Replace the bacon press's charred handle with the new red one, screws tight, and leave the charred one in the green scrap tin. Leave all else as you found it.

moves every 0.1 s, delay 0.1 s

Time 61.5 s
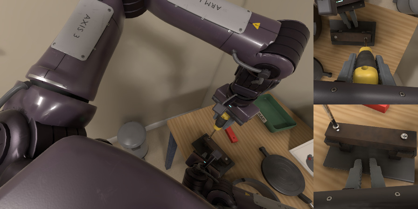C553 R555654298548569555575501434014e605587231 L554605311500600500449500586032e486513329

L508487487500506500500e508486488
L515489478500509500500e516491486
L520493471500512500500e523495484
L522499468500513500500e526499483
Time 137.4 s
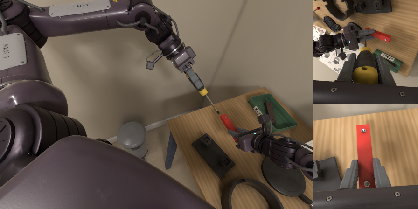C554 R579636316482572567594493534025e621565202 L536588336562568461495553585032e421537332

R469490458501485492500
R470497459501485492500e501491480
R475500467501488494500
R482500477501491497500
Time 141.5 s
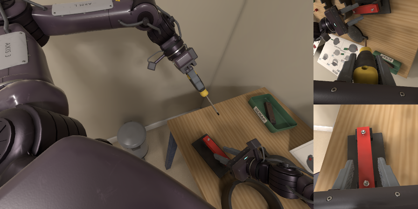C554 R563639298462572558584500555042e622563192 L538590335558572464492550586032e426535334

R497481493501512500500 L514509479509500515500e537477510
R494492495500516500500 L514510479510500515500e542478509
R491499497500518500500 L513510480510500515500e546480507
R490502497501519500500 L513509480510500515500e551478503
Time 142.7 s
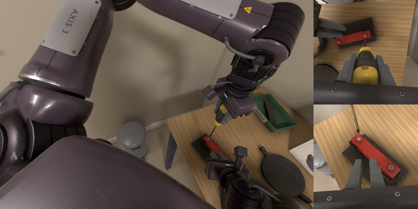C553 R554635293514571569598499480013e617575207 L554601312501600499475501597032e483511328

R490502495500519499500 L498500499500484500500
R490502495500519500500 L498500500500492499500
R490502494501519500500 L498499499500498500500
R491501493501518499500
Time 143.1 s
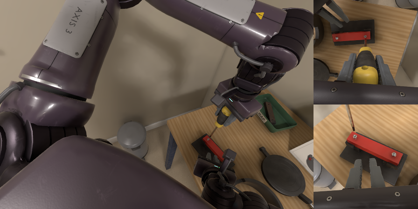C554 R551635291532570564590500456013e614579219 L554602311500600500458500591032e484511328

R492501494501516499500
R494501496500512500500
R496500498500508500500
R498500498
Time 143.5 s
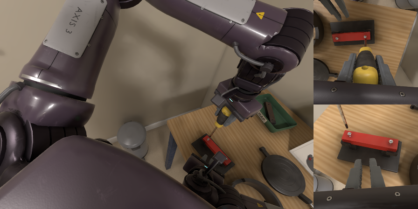C554 R548636289546569555577500436013e606586229 L554602311500600500458500591032e485511328

hold
hold
hold
R502508503 L498505498
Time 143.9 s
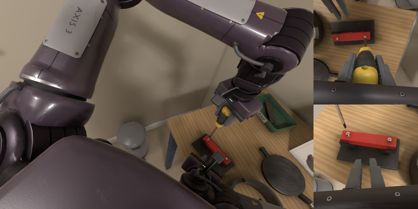C554 R548636289548569554575500434013e605586230 L554602311500600500458500591032e484511328

R506517508 L497510497
R510527512 L498511498
R512532514 L499509499500503500500
R510529512500501501500 L499505499500522500500
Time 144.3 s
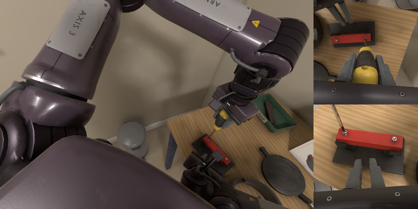C554 R551645293548569554575499434013e605587229 L554606310500600500459500591032e485513329

R507523508 L499503500501542500500e502492494
R504517504 L499503501500552500500
R501512501 L499503501500553500500e503489492
R499506500 L500503500500553500500
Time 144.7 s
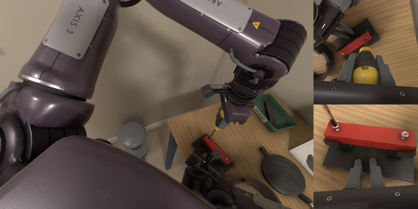C553 R554654297548569554574500433013e605589230 L554606311500600499519501598032e486510327

R500507498 L500503500501554500500
L501503501500554500500e503489489
L501503501500553500500
L501503500500554500500
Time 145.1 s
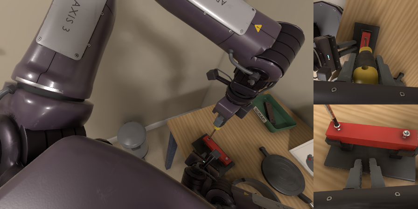C553 R554654298548569554574501433013e605588231 L555606312500600500584500554032e487504323

L501503500500554500500e505489487
L501503500500553500500
L501502499500553499500
L500502499501554499500e504489486
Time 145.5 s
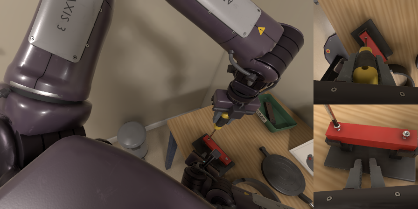C553 R554654298548569554574500433013e605588231 L555606312499600500597500477032e488499318

L500502499500554499500e504494492
L501502499500553500500e502501500
L501502499500553500500
L500502499500553500500e501500499
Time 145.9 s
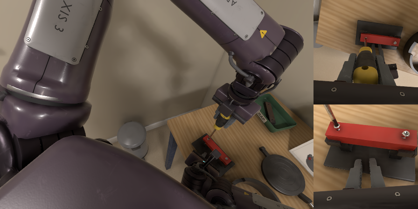C553 R554654298548569554574501433013e604588231 L555606311499600500542500409032e489496313

L499502498500554499500
L499502498500554499500e500501501
L499502499500553500500e500504505
L499502499499553500500e501502502
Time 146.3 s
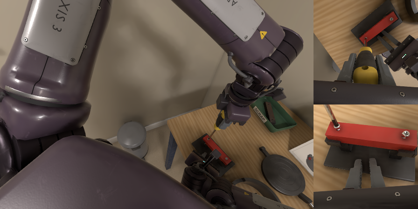C553 R554654298548569554574500433013e605588231 L555606311500600501473501404032e489495313

L499502499499553500500e500502502
L499502499500554500500e501501500
L498502499500554500500e501501500
L498502499500553500500e500502502
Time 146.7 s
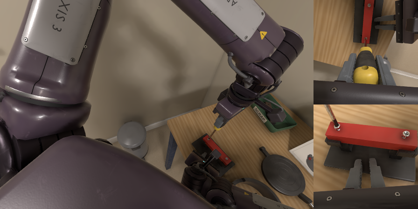C553 R554654298548569554574500433013e605588231 L555606311500600500412500453032e489495313

L498502500500550500500
L499502500499531500500e502500499
L499502500500511500500
hold
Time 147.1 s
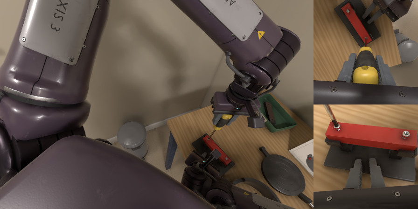C553 R554654298548569554574500433013e605588231 L555606311500600500400500508032e489495313

hold
L500498500500496500500
L500495500500489500500
L500495500500472500500
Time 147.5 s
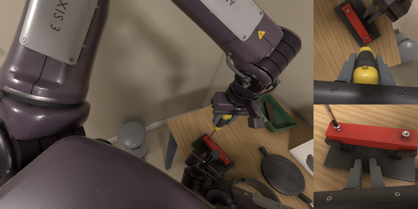C553 R554654298548569554574500433013e604588231 L555605310500600500400500502032e488495313

L500497500500455500500
L501499500500447500500
L501500500500446500500
L500500500500446500500
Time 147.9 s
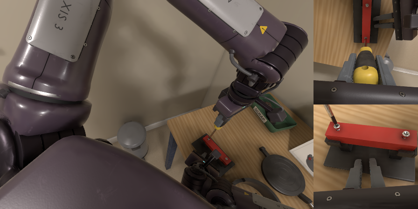C553 R554654297548569554574500433013e604588231 L555605311500600500419500441032e488498317

L500499501500446499500
L500499501500445500500
L500500501500445500500e501512508
L500500501500446500500
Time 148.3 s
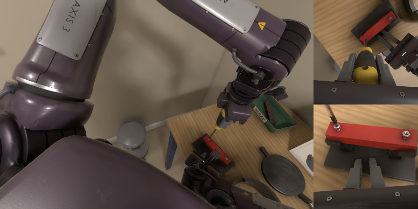C553 R554654297548569554574500433013e604588231 L555605311500600500499500400032e487506324

L499500501500446500500
L499499501500446500500
L499499501500446500500e500511507
L498500500500445500500
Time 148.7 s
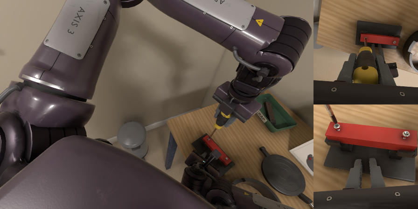C553 R554654297548569554574500433013e604588231 L555604312500600500573500432032e486511328

L498500500501446500500e500503502
L498500500500446500500e501501500
L498500499500445500500e500500500
L499499499500445500500e500501501
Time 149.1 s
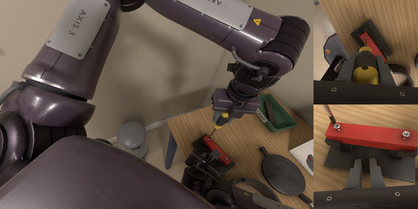C553 R554654297548569554574500433013e604588231 L554605312500600500600500508032e485512329

L499499499500446500500e501499499
L498500499500446500500e500500500
L498500498500446500500e500502501
L499499498500446500500e501500500
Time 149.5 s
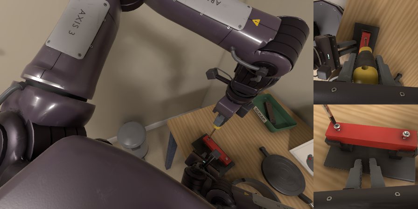C553 R554654297548569554574500433013e604588231 L554605311500600500562500579032e485512329

L499500499500448500500
L499503499500460500500e501508504
L499506499500478500500
L500504500500510500500
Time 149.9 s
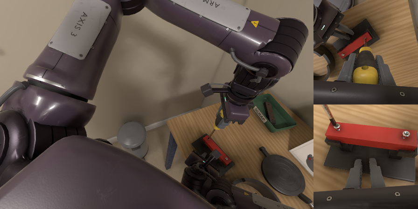C553 R554654297548569554574500433013e604588231 L554606311500600500508500600032e485515330

L500502501500538500500
L500502501500550500500
L500502500500553500500
L501502500501554500500
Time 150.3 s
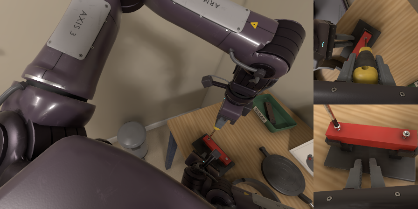C553 R554654298548569554574500433013e605588231 L554606312500600499559500581032e486513329

L501502500501554500500e503488491
L501502500500554500500
L500502500500554500500
L500502500500553500500
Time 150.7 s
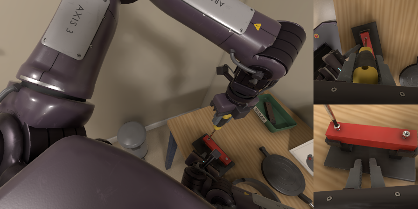C553 R554654298548569554574500433013e604588231 L555606312500600500600500503032e487507325

L500502500500553500500e504487488
L500502499500554500500
L500502499501554500500
L500502499501553500500
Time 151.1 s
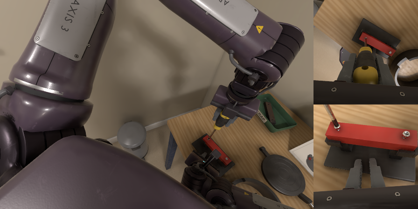C553 R554654298548569554574500433013e605588231 L555606312500600500579500438032e487503321

L500502499500554500500e505488486
L500502499500554500500
L500502499500554500500
L499502499500553500500e503496493
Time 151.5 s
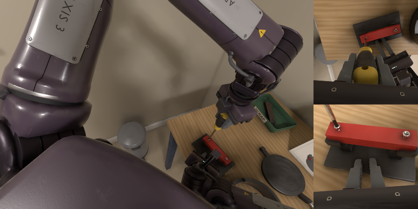C553 R554654298548569554574500433013e605588231 L555606311500600500511500401032e489498316

L499502499500553500500e501501499
L499502499500553500500e501501500
L499502499500554500500e501501501
L498502499500554500500e501500500
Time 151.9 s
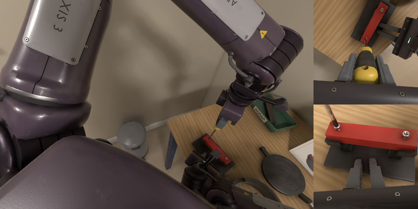C553 R554654298548569554574500433013e604588231 L555606311500600500429500430032e489496314

L498502500500553500500e501499499
L498502500500553500500e501500500
L499502500500550500500
L499502500500531500500
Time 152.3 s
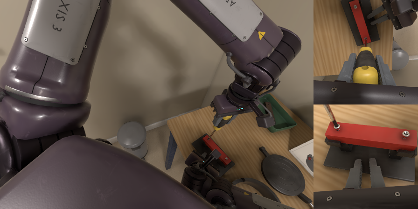C553 R554654298548569554574500433013e604588231 L555606311500600500400500491032e489496313

L499502500500512500500
hold
hold
L499498500500497500500
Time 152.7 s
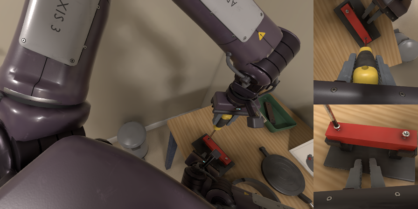C553 R554654298548569554574500433013e604588231 L555606311500600500400500509032e489494312

L499495499500490500500
L500495499500472500500
L501498499500455500500
L501499501500447500500
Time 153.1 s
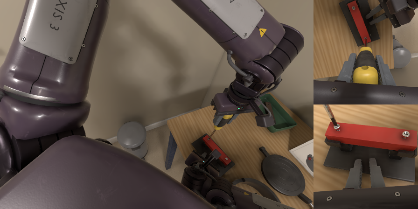C553 R554654297548569554574500433013e604588231 L555605310500600500402500479032e488495313

L501499501501446500500
L500500501501446500500
L500500500500445500500
L500499500500445499500e499512511
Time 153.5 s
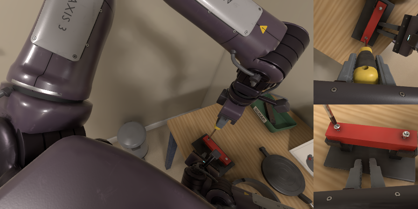C553 R554654297548569554574500433013e604588231 L555605311500600500450500414032e487501319

L500499501500446499500
L499500501500446500500
L499500501500446500500
L499500501500446500500e500512507
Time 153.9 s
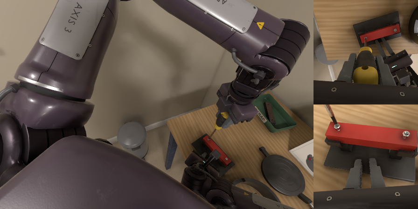C553 R554655297548569554574500433013e604588231 L555605311500600500530500405032e487507325

L499500501500445500500
L498500500500446500500
L498499500500446500500e501510506
L498499500500445500500e501501500
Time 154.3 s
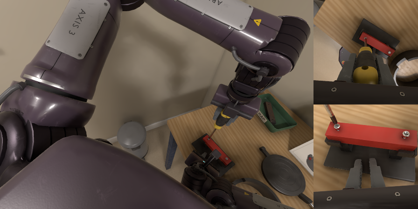C553 R554654297548569554574500433013e604588231 L555605312500600500590500457032e486512328

L499500500500446500500
L498500499500446500500e501500500
L498500499500445500500e501499499
L499499499500446500500e501497498
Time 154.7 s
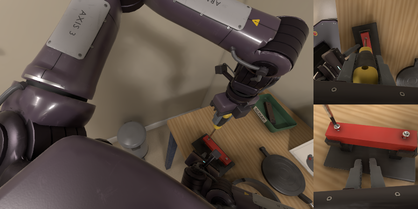C553 R554654297548569554574500433013e604588231 L554605312500600500592500538032e485513329

L499500498500446500500e501501500
L499499498500445500500e501501500
L499500499500448500500e501501500
L499503499500461500500
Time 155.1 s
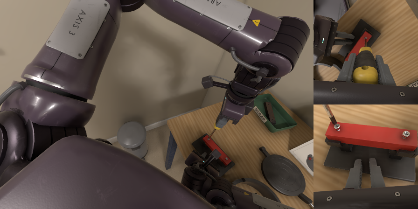C553 R554654297548569554574500433013e604588231 L554605311500600500534500594032e485512329

L499506499500479500500
L500505500500509500500e502500499
L500502501500538500500e502491494
L500502500500551500500
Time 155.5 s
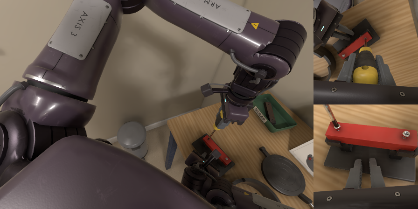C553 R554654297548569554574500433013e605588231 L554606311500600500525500597032e486513329

L500502500500553500500
L500502500500553500500
L500502500500554500500
L501502500500554500500
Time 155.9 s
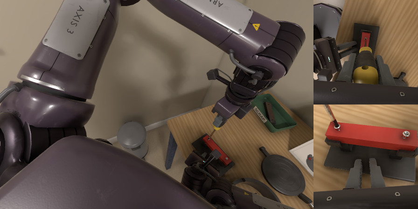C553 R554654298548569554574500433013e604588231 L554606312500600500586500551032e486509327

L501502499500554500500
L500502499500553500500e504488489
L500502499500554500500
L500502499500554500500
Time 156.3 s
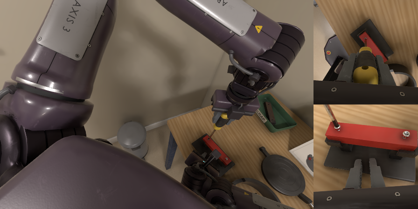C553 R554654298548569554574500433013e604588231 L555606312500600500597500474032e487504323

L500502499500553500500
L500502499500553500500e505488486
L500502499500554501500
L499502499500554500500
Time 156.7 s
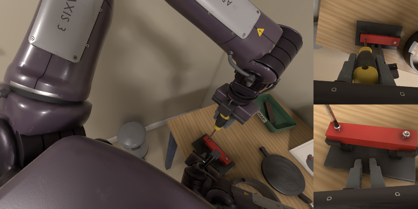C553 R554654298548569554574500433013e605588231 L555606311500600499549499413032e488499318

L499502499501553500500e503496493
L499502499501553500500e503498496
L499502499500554500500e502500498
L499502500500554500500e501501500
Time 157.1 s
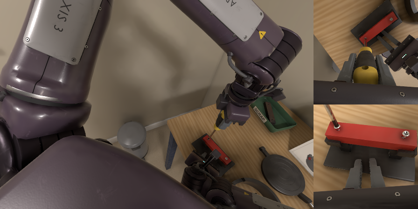C553 R554654298548569554574501433013e604588231 L555606311500600500462500407032e489496314

L499502500500553500500e502500499
L498502500500553500500e501500499
L498502499501553500500e501502501
L498502500501553500500e501502502
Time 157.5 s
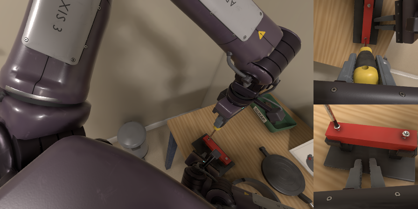C553 R554654298548569554574500433013e604588231 L555606311500600500407500462032e489496314

L499502501500550500500e501501500
L499502501500532500500
hold
hold
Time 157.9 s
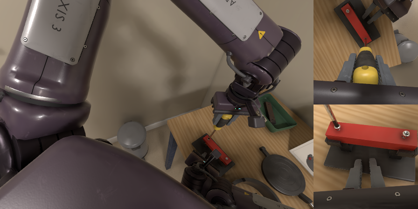C553 R554654298548569554574500433013e605588231 L555606311500600499400500508032e489495313

hold
L499498500500497500500
L499495499500490500500
L500495499501473500500
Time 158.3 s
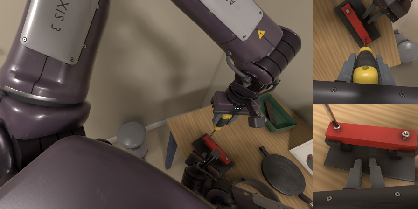C553 R554654298548569554574500433013e604588231 L554606310500600500400500504032e488495313

L501498499501455500500
L501499500500447499500
L501499501500446499500
L501500501500446500500
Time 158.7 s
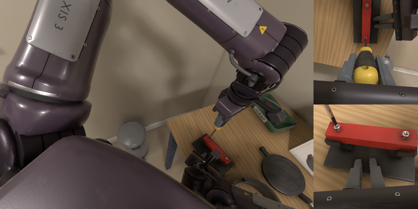C553 R554654297548569554574500433013e604588231 L555605310500600500419500441032e487499318

L500500500500446500500
L500500501500446500500e500512510
L500499501500446500500
L499499501500445500500
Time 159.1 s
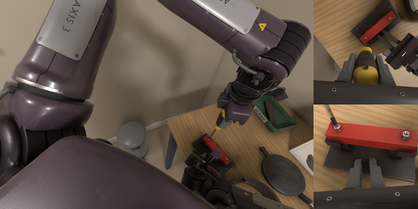C553 R554654297548569554574500433013e604588231 L555605311500600500489500401032e487504323

L499500501500445500500
L499500501500446500500e500512508
L499500501500446500500
L498500500501446500500
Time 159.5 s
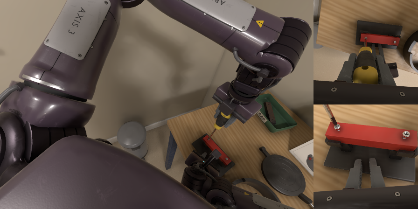C553 R554654297548569554574500433013e604588231 L555605311500600500566500425032e486510327

L498500500501446500500e500503502
L498499500500446500500e499500501
L498499500500445500500e499499500
L498500499500445500500e499501501
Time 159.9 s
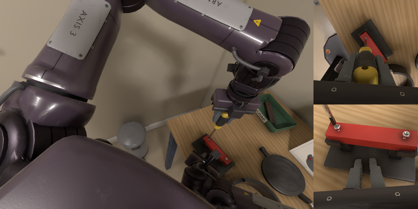C553 R554654297548569554574500433013e604588231 L555605312500600500600500497032e486513329

L498500499500446500500e500500500
L499500499500446500500e500500500
L499500499500445500500e500502501
L499499498500445500500e500500500
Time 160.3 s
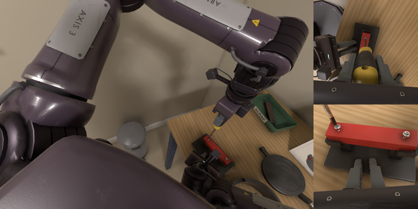C553 R554654297548569554574500433013e604588231 L554605312500600500569500572032e485513329

L499500498500448500500
L499503498500461500500
L499506499500479500500
L500504500500510500500
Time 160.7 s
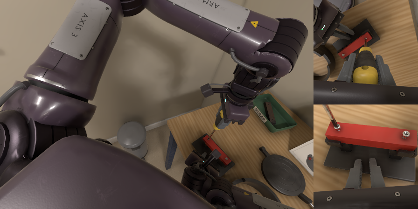C553 R554654297548569554574500433013e604588231 L554606311500600500510500599032e485515330

L500502501500538500500
L500502501500550500500
L500502501500553500500e502490493
L501502500500554500500
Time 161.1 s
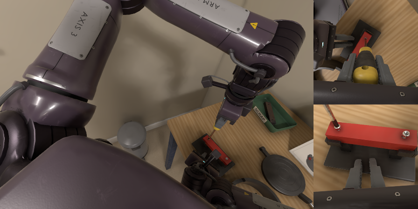C553 R554654298548569554574500433013e605588231 L554606312500600500559500580032e486514330

L501502500500554500500
L501502500500553500500e503488491
L500502499500553500500
L500502499500554500500
